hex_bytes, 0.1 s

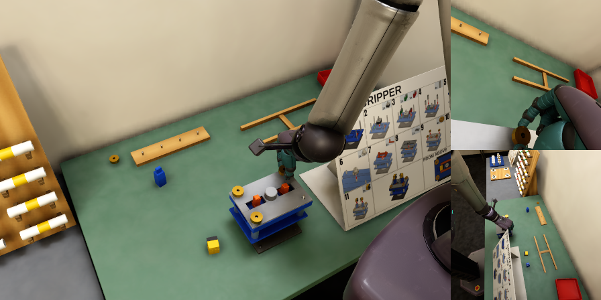R 135 680 575, 0 100 0, -9 0 100, 8, tips 13 30 123, 20 61 124, 6 43 72, -10 40 64, -21 39 57. Camera 807, 0 73 68, 100 0 0

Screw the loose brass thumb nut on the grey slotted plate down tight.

7FE7F78007FE803A8BFFF8008008008008008008008007F28017FF7E880B8017F0
